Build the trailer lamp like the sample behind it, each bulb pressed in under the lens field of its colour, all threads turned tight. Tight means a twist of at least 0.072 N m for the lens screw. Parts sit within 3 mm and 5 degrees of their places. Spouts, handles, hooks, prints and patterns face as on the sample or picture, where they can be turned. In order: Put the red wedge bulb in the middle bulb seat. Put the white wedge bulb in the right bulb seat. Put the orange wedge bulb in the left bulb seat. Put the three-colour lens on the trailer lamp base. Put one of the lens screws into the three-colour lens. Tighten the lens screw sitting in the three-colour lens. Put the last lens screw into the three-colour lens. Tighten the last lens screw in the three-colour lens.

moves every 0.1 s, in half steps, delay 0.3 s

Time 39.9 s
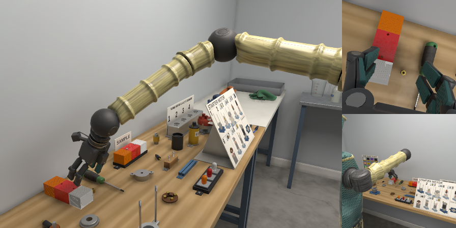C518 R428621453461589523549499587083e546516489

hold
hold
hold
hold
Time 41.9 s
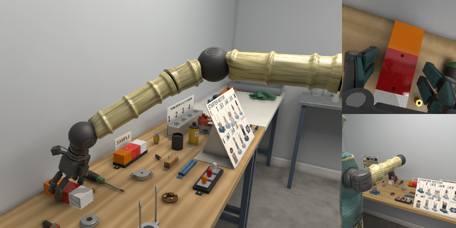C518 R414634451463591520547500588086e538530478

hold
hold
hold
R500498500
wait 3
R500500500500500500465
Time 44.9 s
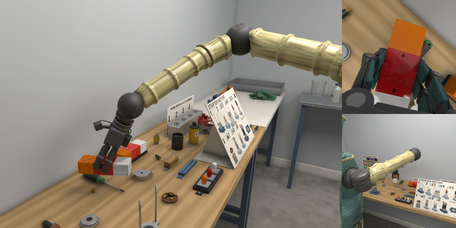C518 R448614462457590501502499600056e569510512

R601502534499460498500
R601500534499460498500e600518551
R600498533499458498500e603522548
R600500533499458498500e604522542
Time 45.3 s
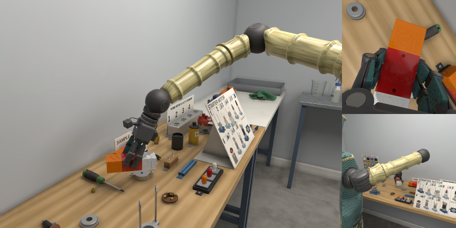C518 R470614469459590489473500596056e589509527

R601500534500460500500
R603502533500460500500
R602500531501460497500
R599500531501460497500
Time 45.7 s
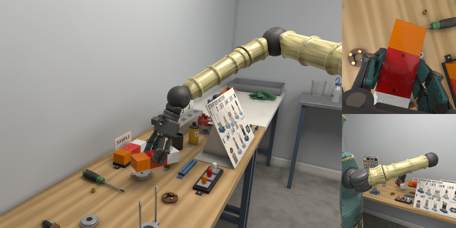C518 R491614477464590477445500584056e611513537

R593500533499462498500
R582500527499466498500
R570500523499472498500
R548500514501480497500
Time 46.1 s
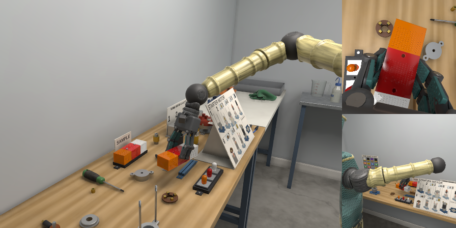C518 R513614484472591468423499564056e633517542

R520500506
R503500501
R499502498500500500500
R500500500
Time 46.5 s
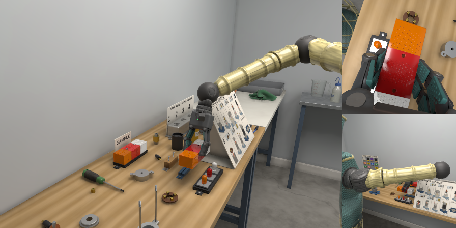C518 R528614489480590462412500547056e647520544

hold
R510502493
R527508482
R544512476
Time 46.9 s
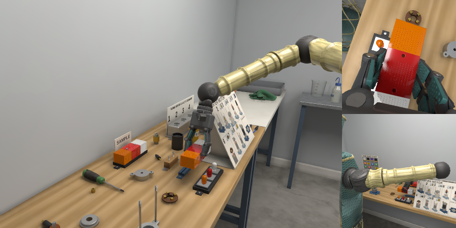C518 R529614489481591462411500546056e648520544

R555518471
R549528473498500501500
R531538482
R516544492
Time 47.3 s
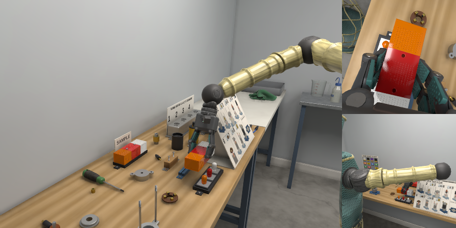C518 R534615486481591462411500546056e652520544

R507544496e494518502
R501538497e491520501
R501530497e491512501
R502520499
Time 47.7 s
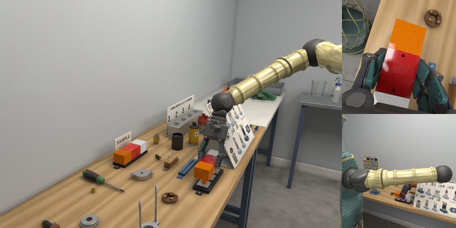C518 R541623482480590462411500546056e656523544

R500512500
R500508500
hold
hold
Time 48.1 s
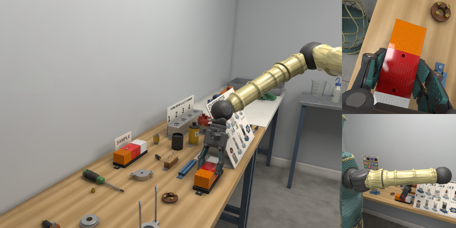C518 R542630482480590462411500546056e654526544

R499500498500500500521
hold
hold
hold
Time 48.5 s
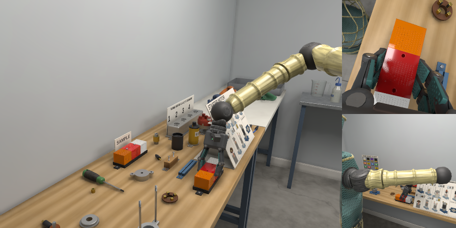C518 R542631482480590462411500546056e654526544

hold
hold
R500490500
R500474500
R497458499500498500500
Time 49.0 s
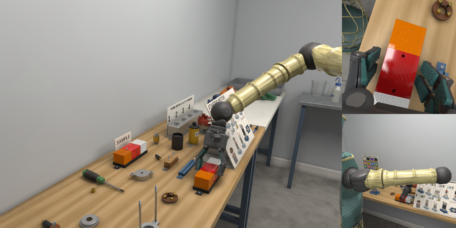C518 R542631482480590462411500546078e654526544

R494452502503494501500
R483454511504482499493
R468462521508468497500
R450474533514452496478
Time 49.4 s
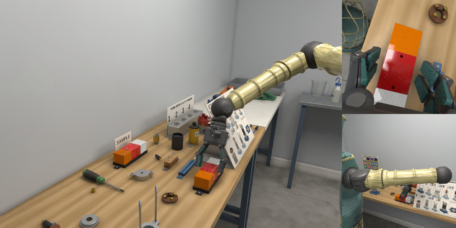C518 R542626483480590462411500546078e655525544

R436488544519434497500
R426500548522422500482
R420504550523416502500
R419506551525414505485e388494478
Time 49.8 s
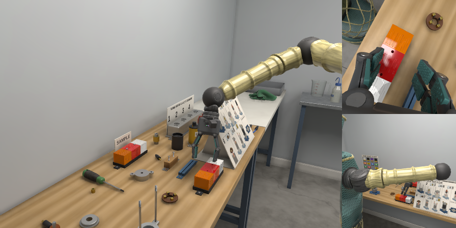C518 R535618487490593464403498524059e647520544

R417506552525412510500e404498477
R422506549522414512495
R429506544519418514500
R437506539517426515497
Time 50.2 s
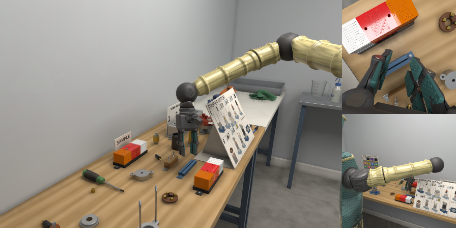C518 R519618498506597479407498463030e623517541

R447506532514438515500
R464502521509458511500
R484502508
R496500501502496503500
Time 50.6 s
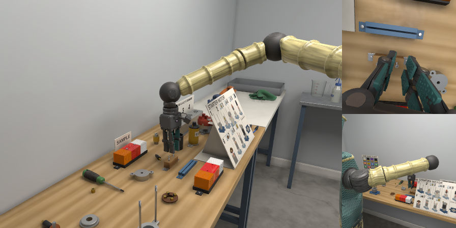C518 R503620508504600496445499416021e609517537

hold
hold
R501512497500500500500
R501524497
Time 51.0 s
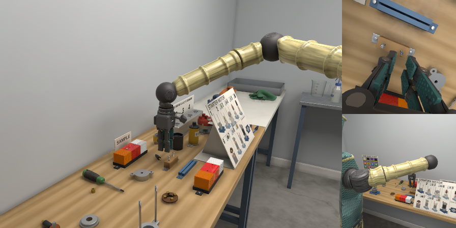C518 R498620511500600500462500408022e607518536

R499530498
R499530498
R502524499
R500514500
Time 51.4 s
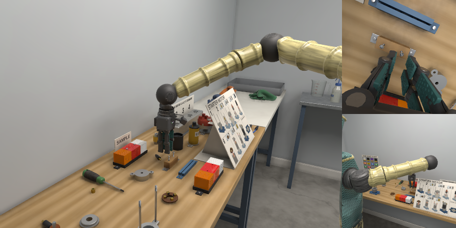C518 R498623511500600500462500407022e606519536

R500506500
hold
hold
R500498500500500500486
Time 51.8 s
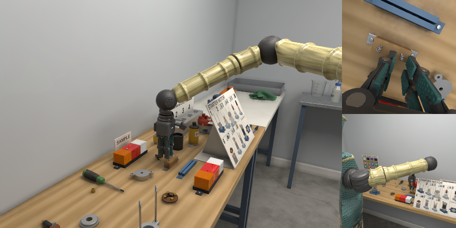C518 R498628511500600500462500408022e605521535

hold
hold
hold
R501500497500500500497
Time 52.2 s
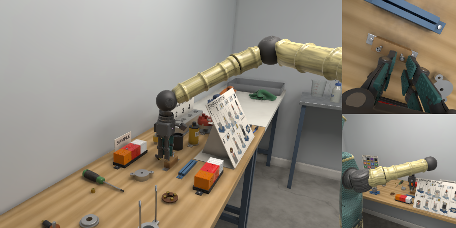C518 R498628511500600500462500408020e605521535

hold
hold
hold
R500484500
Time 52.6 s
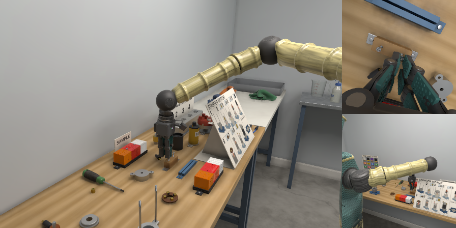C518 R498628511500600500462500408008e605521535

R500466500
R499452498
R501448494
R510448489500496500500
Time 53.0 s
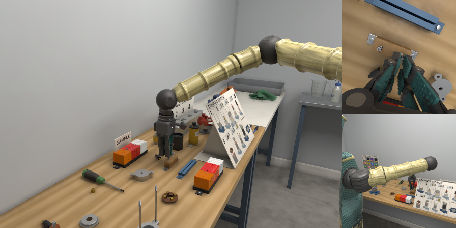C518 R498626511500600500462500408008e605521535

R518452481500490500500e523482506
R535464465500482500500e530488509
R548476452500476500500e535490510
R560488439500472500500
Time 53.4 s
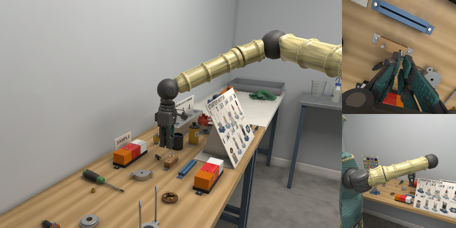C518 R500615509499600500464500407008e609515536

R569494431499466498500
R574496427499464498500
R574498427499464498500
R571498430499466498500
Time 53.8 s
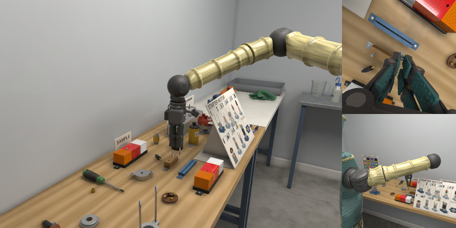C518 R511611498499600500482500402008e616513538

R567498435499468498500e525502505
R557498444499472498500e519504504
R545500456499478498500e514502503
R524500475499488498500e506502501
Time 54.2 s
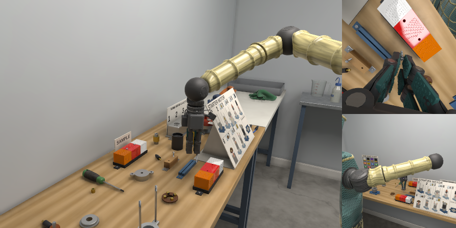C518 R527610484499600500509500400008e624511540

R508500490
hold
hold
R500504500500492500500
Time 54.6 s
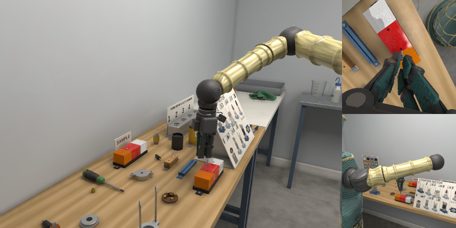C518 R535610476500600500522500402008e627512541

R502510499500482500500
R502516499500478500500
R501518497500480500500
R501514497500486500500
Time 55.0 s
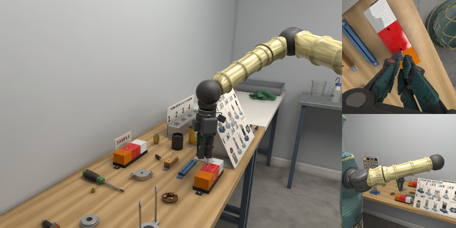C518 R535611476500600500526500403008e627512541

R500512500
R500510500500498500500
R501506497
R501502497
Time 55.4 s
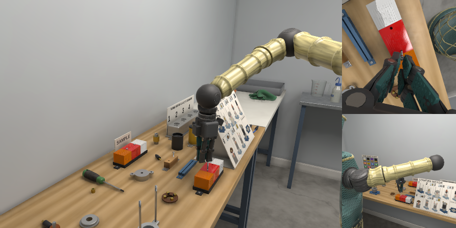C518 R535614476500600500538500408008e626513541

hold
R500500500
hold
R500502500
R499510498
R501518497
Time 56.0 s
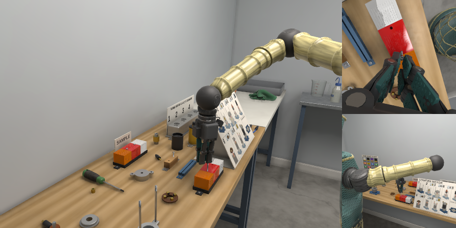C518 R535616476500600500538500408008e626513541

R499526498
R500530500
R500528500
R501522497
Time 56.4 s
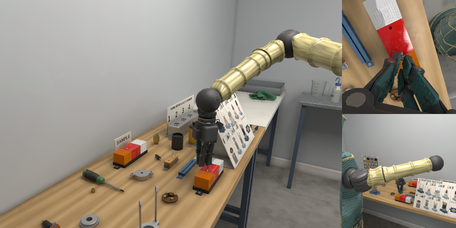C518 R535619476500600500538499408008e625514541

R499514498
R499508498
R498504501
hold
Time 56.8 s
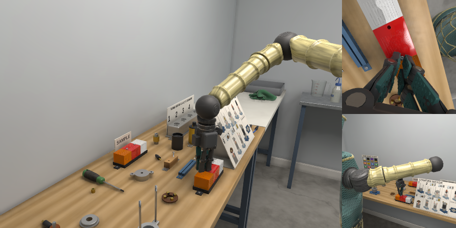C518 R535624476500600500538499408008e623517541

hold
R497500507501544502500e506510501
R497500514501588502500
R500498514500606500500e518512505
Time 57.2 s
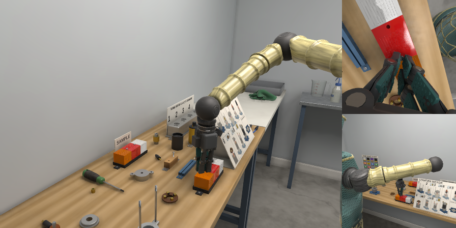C518 R535625475500600499538499408008e623517540

R503498515502608499500e515510505
R506498513502606499500e518508505
R508498512500604500500e519510504
R511498510500604500500
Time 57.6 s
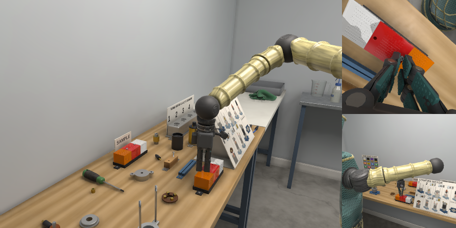C518 R535625478500600499477499403008e625519541

R513498508502602499500
R513498506502602499500
R516498502500604500500e518512502
R514498500500602500500e519512504
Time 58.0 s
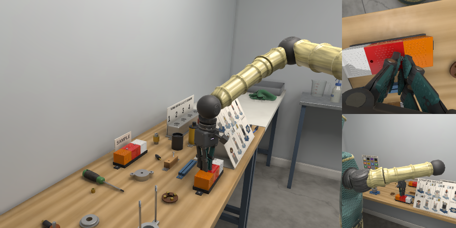C518 R537625481500600499415500448008e629521542

R514498496500600500500e517512503
R513498494500600500500e510508501
R512498492499600498500e507512500
R510500489499598498500
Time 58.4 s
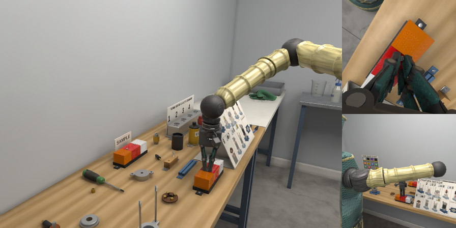C518 R540625481500600500402500522008e633523543

R508500487500598500500
R506500487500598500500
R503500486500598500500e497512499
R500500486500598500500e498514501
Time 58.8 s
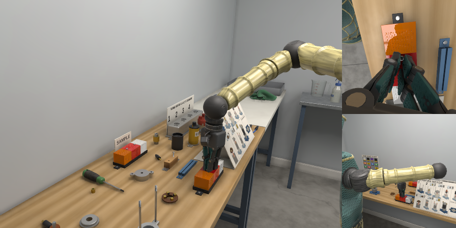C518 R542625479500600500443500582008e635525543

R497500485498598501500e494512499
R496500486498600501500e494514499
R491500487498600501500
R490500488500598500500
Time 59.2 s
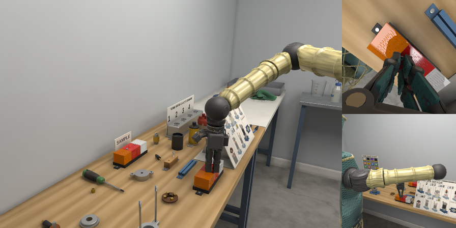C518 R543625476500600501513499599008e635527543

R489500490500600500500
R486500493498602501500e490512499
R485500495498602501500
R484500498500602500500e492514498
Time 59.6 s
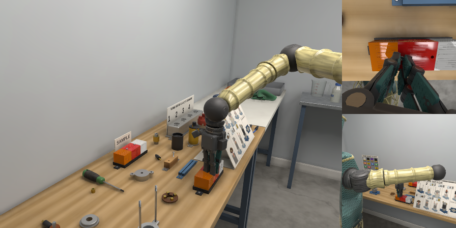C518 R542625474500600501577499564008e632529543

R484500501500604500500e494518499
R483500504501606502500
R486500507501600502500
R491500504501566502500
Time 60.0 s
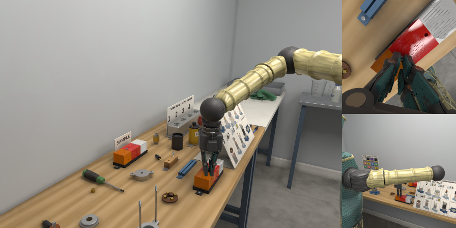C518 R539625473501600500600499492008e630531543

hold
R498500501500504500500
hold
hold
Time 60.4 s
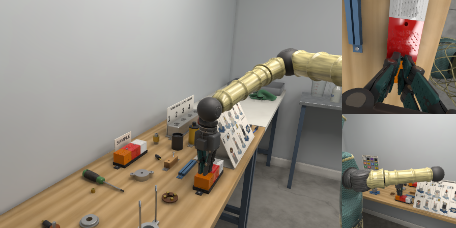C518 R536625474500600500578500438008e629533542

R500500500501498502509
hold
hold
R500500500500500500500
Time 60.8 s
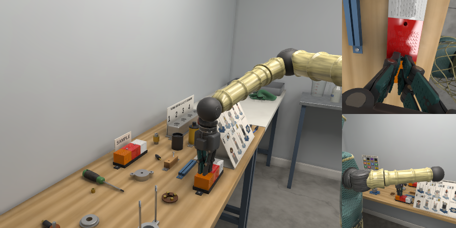C518 R536625474501600500578500437008e629533542

hold
hold
hold
R499500498
R499500498500494500500
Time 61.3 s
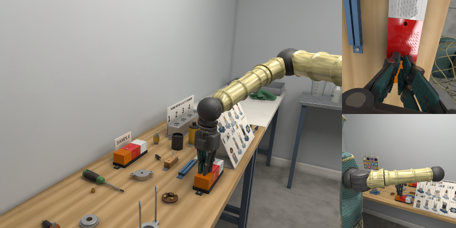C518 R536625474500600500578500437012e629533542

R505500497500460500500
R512498492500418500500e506496501
R514498493500398500500e508496502
R515498497500396500500e507494500
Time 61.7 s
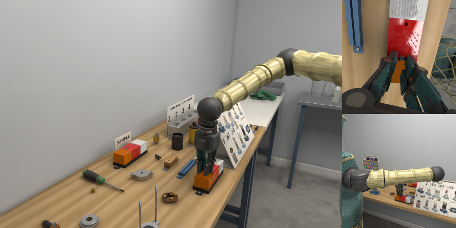C518 R536625474500600500579500439017e629533542

R513498501500398500500
R514500503500398500500
R512500504500398500500
R510500508500400500500e514492503
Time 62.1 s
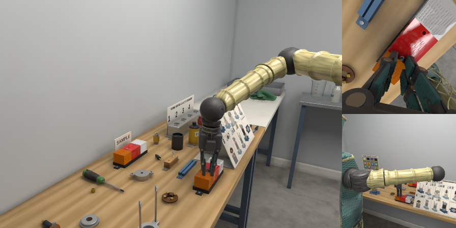C518 R539625473500600500600500503017e630532543

R509498511500402500500e516496502
R508500512500402500500e510492501
R505498511500402500500e507488500
R500498512500402500500e508488502
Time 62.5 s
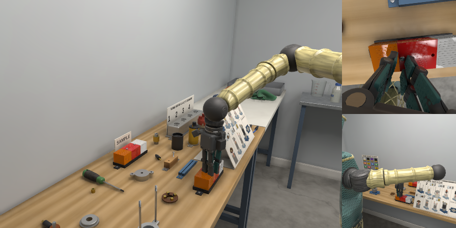C518 R541625474500600500570500571017e633529543

R499502510500402500500e506492501
R496498512500402500500e503492501
R496500512500402500500
R492500510500400500500
